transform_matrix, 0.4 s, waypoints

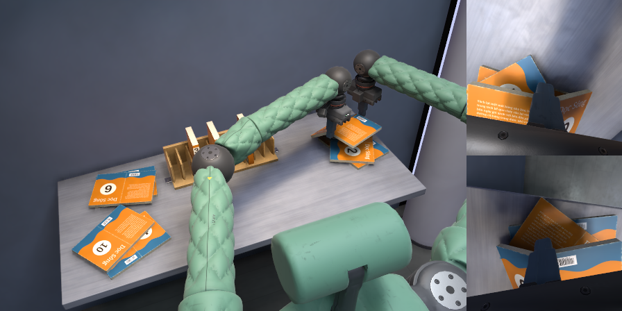R 829 -531 100, 2 -5 -100, -94 -35 0, 0. L 769 -373 100, -2 5 -100, 93 36 0, 0. Base. Camera -277 253 1067, 73 -19 -66, -32 -95 -8
right matrix: 0.353 -0.935 0.021 0.829 -0.934 -0.354 -0.052 -0.531 0.057 -0.001 -0.998 0.100; gripper: 0.000
left matrix: -0.355 0.935 -0.019 0.769 0.933 0.355 0.053 -0.373 0.056 0.001 -0.998 0.100; gripper: 0.000
base: 0.000 0.000 0.000

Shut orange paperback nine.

right matrix: 0.357 -0.934 0.016 0.828 -0.933 -0.357 -0.044 -0.528 0.047 0.001 -0.999 0.122
left matrix: -0.355 0.935 -0.017 0.770 0.934 0.355 0.044 -0.375 0.047 0.000 -0.999 0.122
